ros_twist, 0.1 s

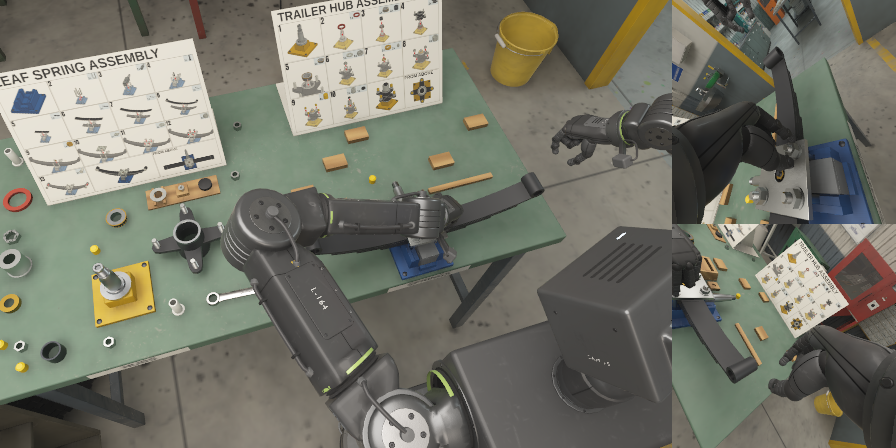R 452 -310 231, 0 0 -100, 91 42 0, 13, tips 13 22 104, 13 57 105, 6 37 62, -9 34 55, -18 33 50. L 421 -59 113, 9 -4 -100, -43 90 -7, 7, tips 4 -24 105, 21 -50 108, 6 -37 61, -9 -35 55, -18 -33 49. Base. Camera 38 318 988, 45 -17 -88, -30 -95 3

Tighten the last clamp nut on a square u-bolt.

right_twist: {linear: {x: 0.000, y: 0.000, z: 0.000}, angular: {x: 0.00, y: 0.00, z: 0.00}}
right_gripper: {position: 0.013}
right_thumb: {thumb_x: 0.000, thumb_y: 0.000, thumb_z: 0.000}
right_index: {index_x: 0.000, index_y: 0.000, index_z: 0.000}
right_middle: {middle_x: 0.000, middle_y: 0.000, middle_z: 0.000}
right_ring: {ring_x: 0.000, ring_y: 0.000, ring_z: 0.000}
right_little: {little_x: 0.000, little_y: 0.000, little_z: 0.000}
left_twist: {linear: {x: 0.000, y: 0.001, z: -0.006}, angular: {x: 0.00, y: 0.00, z: 0.00}}
left_gripper: {position: 0.012}
left_thumb: {thumb_x: 0.002, thumb_y: -0.013, thumb_z: -0.011}
left_index: {index_x: -0.001, index_y: 0.011, index_z: -0.003}
left_middle: {middle_x: 0.000, middle_y: 0.000, middle_z: 0.000}
left_ring: {ring_x: 0.000, ring_y: 0.000, ring_z: 0.000}
left_little: {little_x: 0.000, little_y: 0.000, little_z: 0.000}
cmd_vel: {linear: {x: 0.000, y: 0.000}, angular: {z: 0.00}}
